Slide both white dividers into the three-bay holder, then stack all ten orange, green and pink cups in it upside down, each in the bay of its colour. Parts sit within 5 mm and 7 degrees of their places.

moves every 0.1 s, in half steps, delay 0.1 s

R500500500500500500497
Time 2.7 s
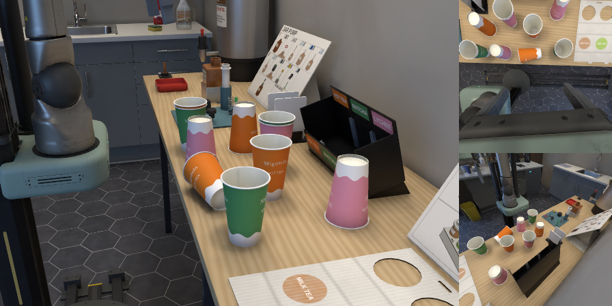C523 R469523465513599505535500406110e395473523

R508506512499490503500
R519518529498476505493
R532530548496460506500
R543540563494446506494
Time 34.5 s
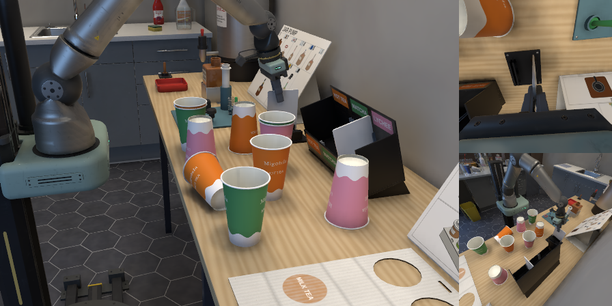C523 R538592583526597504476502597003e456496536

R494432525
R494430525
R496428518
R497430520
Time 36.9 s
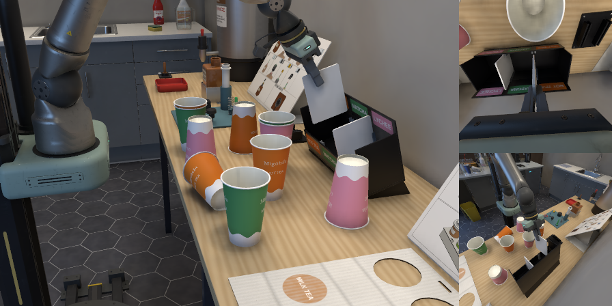C523 R557571525552584513476500597003e443487509

hold
hold
hold
hold
R504510501501500497500
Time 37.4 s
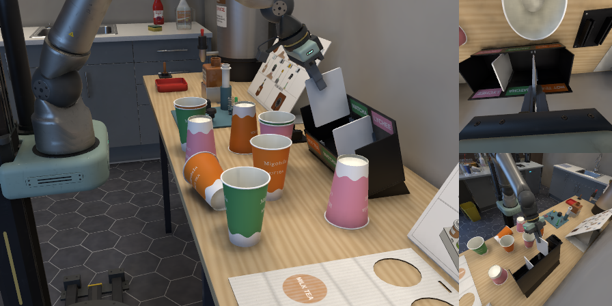C523 R557571525552584513476500597003e443488509

R510520503
R511526502
R510528503
R511530502
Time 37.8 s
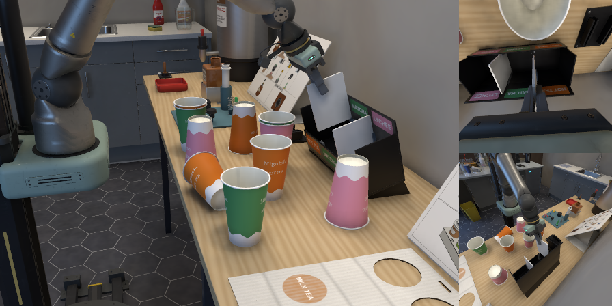C523 R560577526553584513476500597003e447490509

R512534504
R512540504
R512542504
R514548504
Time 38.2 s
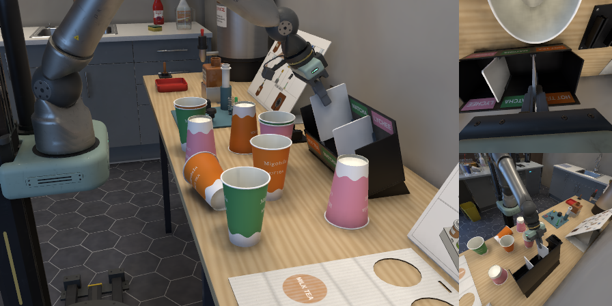C523 R562584526553584513476500597003e452494509

R517550505
R512542504
R508526504
R503512501
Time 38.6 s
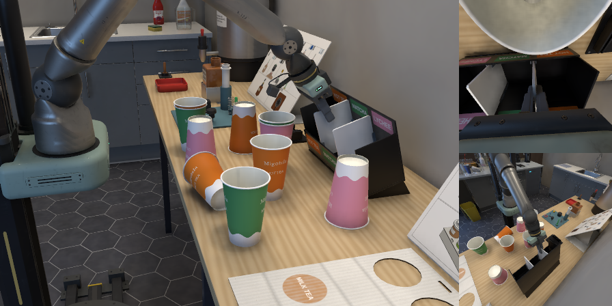C523 R565594527553584513476500597003e457498509

hold
hold
hold
R501500502500500500519
hold
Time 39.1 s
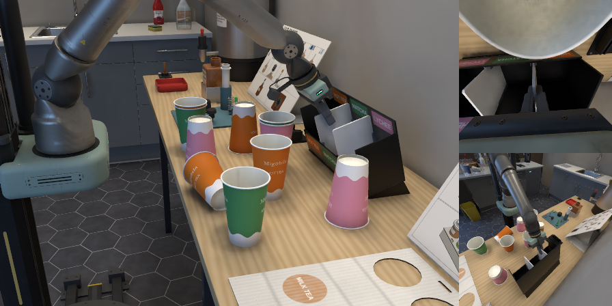C523 R565595527553584513476500597003e457498509

hold
R499500498
hold
hold
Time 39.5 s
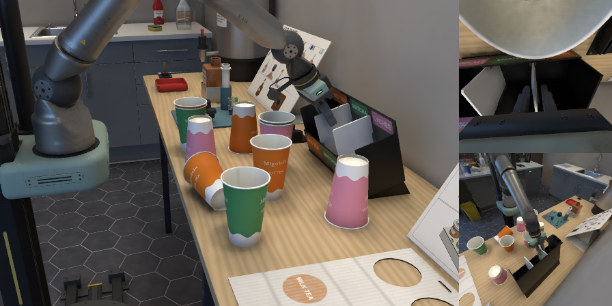C523 R565595527553584513476500597022e457498509

hold
R488480496e484488491
R473458495501500502504
R453442498
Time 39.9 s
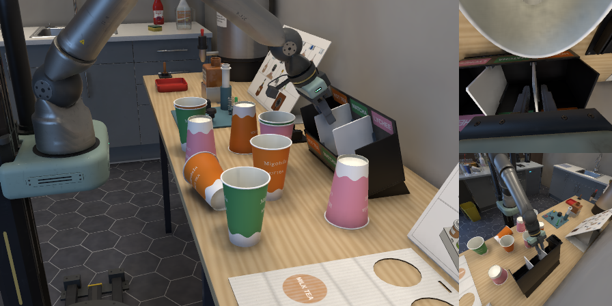C523 R561588526553584513476500597026e454495508

R437440507499500503516
R420460526498500507500
R412486546497500510514
R409500555497500510500
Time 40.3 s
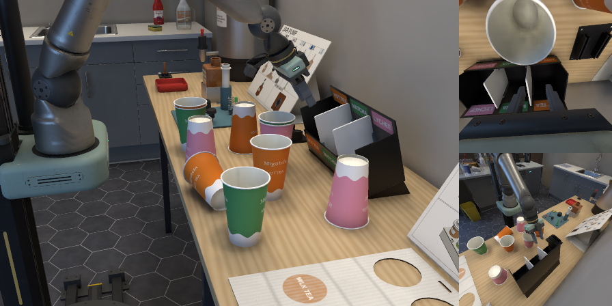C523 R543581533549586512476500597054e439485512

R405500557499498509514
R407500554500498511500
R409500555498500511513
R409500555498500511500
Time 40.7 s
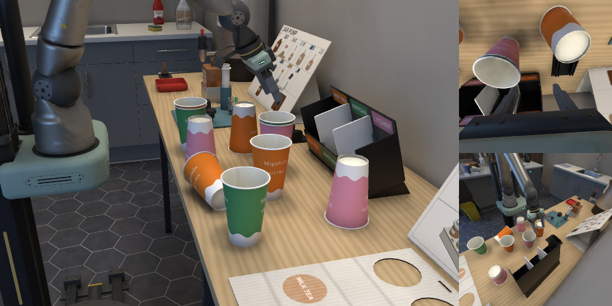C523 R522581546543590511476500597081e426478520

R412498552497498510507
R430500542498498507500
R451500530498500507500
R477500514
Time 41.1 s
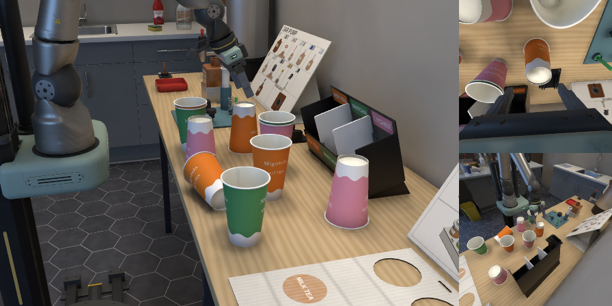C523 R508581554538592509476500597088e416475525

hold
hold
R503518501500500500497
R507536502500500500496
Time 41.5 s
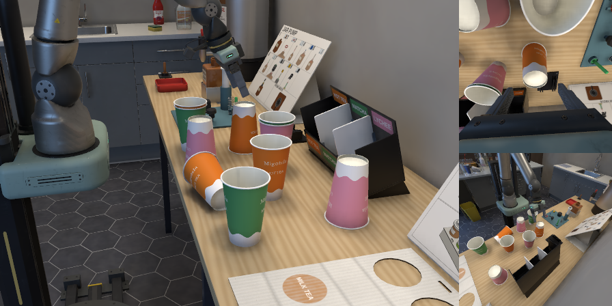C523 R509584554538592509476500597084e417476525

R512548504
R511550502
R510544503
R507534502
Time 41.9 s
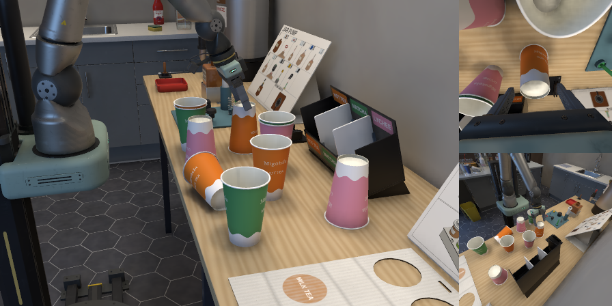C523 R511593555538592509475500597084e426478525

R504520501
R502506499502498499497
R500500500502500499497
R500500500500500500500
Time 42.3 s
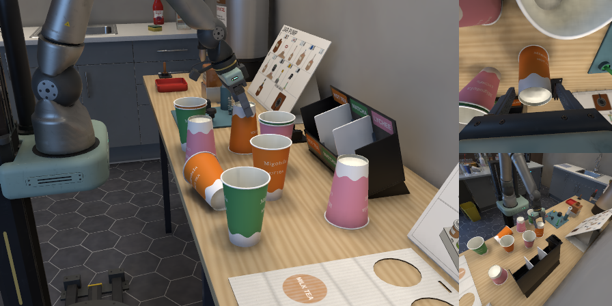C523 R511595555538592510475499597081e428479525

hold
R500500500500500500474
hold
hold
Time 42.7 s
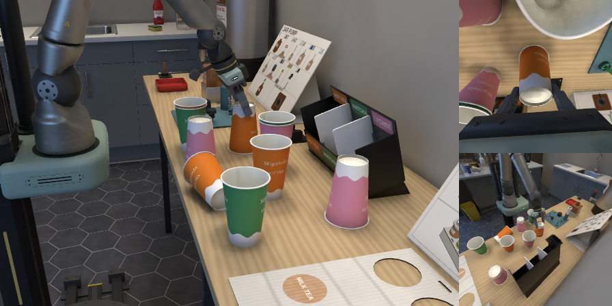C523 R511595555538592510475500597060e428479525

hold
hold
hold
hold
hold
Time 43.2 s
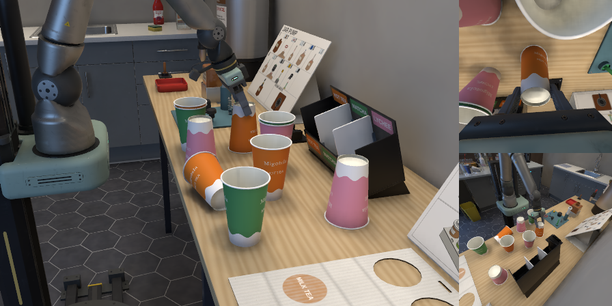C523 R511595555538592510475500597056e428479525

R503476497
R511448494499500498500
R523424488500500494500
R534410482501500491500
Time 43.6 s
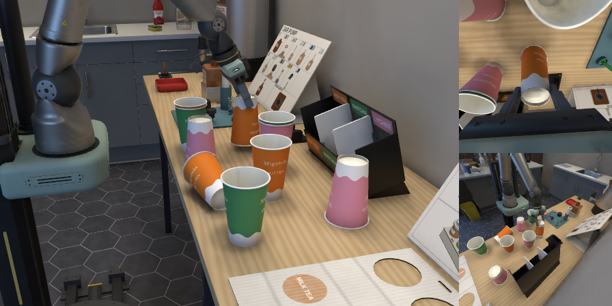C523 R515583553541591510475500597056e422477524

R540402480503500490500
R541400479503500490500
R545402478503500490500
R548408475504502488500
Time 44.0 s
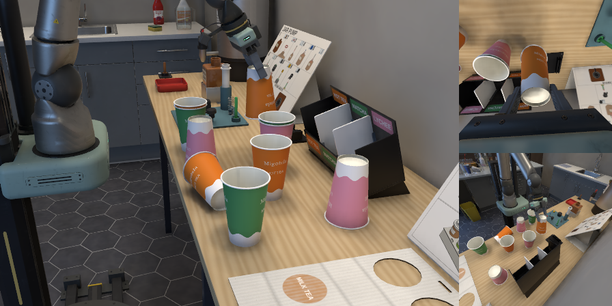C523 R523563549546588512475500597056e415475523

R566432466505502483500
R583460458503500480500
R594492454505500477500
R590516455505502479500
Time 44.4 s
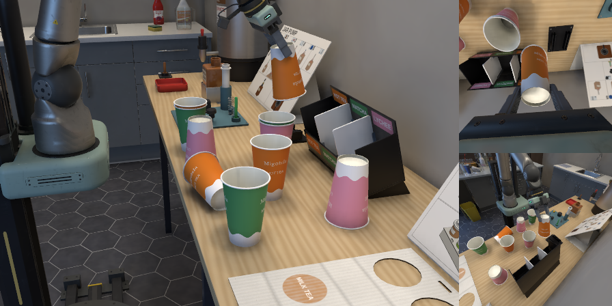C523 R540553540558580515476500597056e421477520

R574522474504502486500e557522469
R554516496502500493500
R527508503
hold
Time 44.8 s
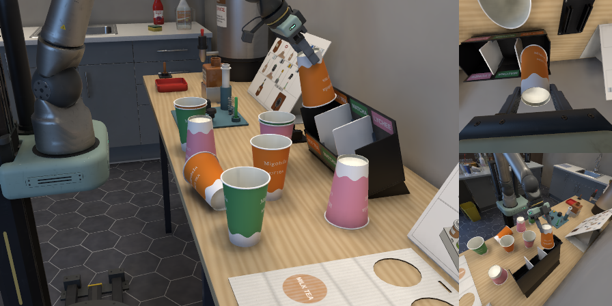C523 R553557537563576516476500597056e431481515

hold
hold
R508518504
R515536505499500498500
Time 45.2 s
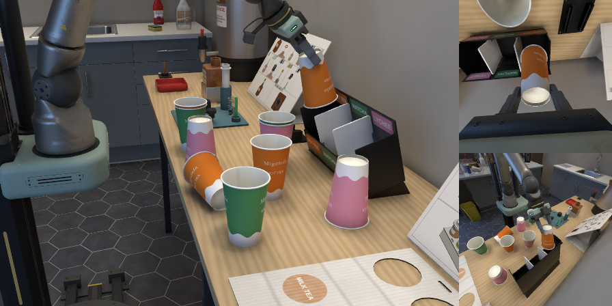C523 R553558537563576516476500597056e432481515

R521558505
R523570505
R526578508
R526578508
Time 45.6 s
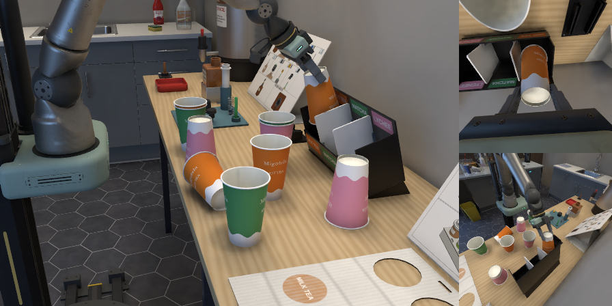C523 R559575539564575516476500597056e442486515

R525574504
R523568505
R517550505
R509530501
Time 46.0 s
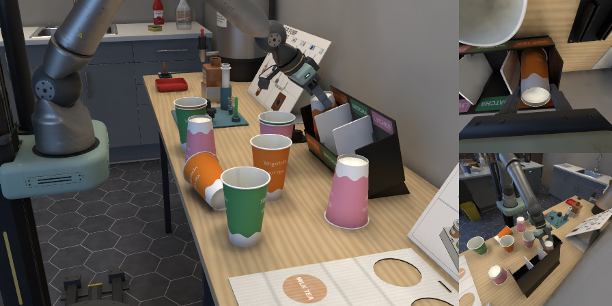C523 R564588540564575516476500597056e452493516

R503514501
R502506499500500500515
R500502500
hold
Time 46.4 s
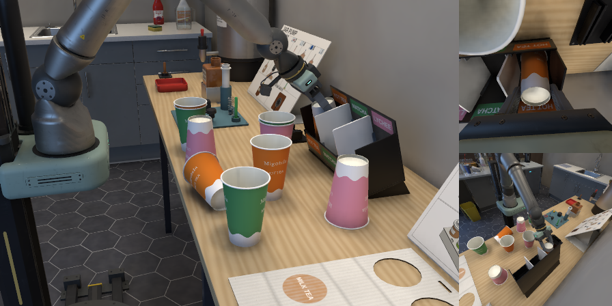C523 R564590540564575516476500597071e453494516

R500500500
hold
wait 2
R490482497
R479462495
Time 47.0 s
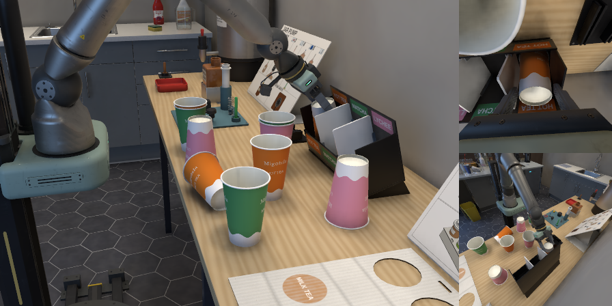C523 R564589540564575516476500597071e452493516

R461442491501502502500
R443442488501502508503
R422464483497506516500
R406492480495508523503
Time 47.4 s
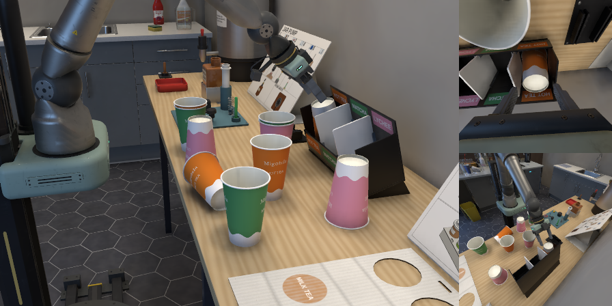C523 R553578537561578514478499597074e439484516

R400506482495510527500
R397508479495510529500
R396508482495510529500
R397508477495510529505
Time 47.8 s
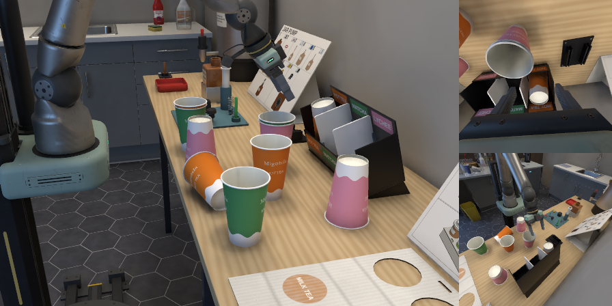C523 R528578532543590506486500599077e426478520

R397508479495510529500
R395508480497510529500
R393508480497510529500
R395508480498510530505
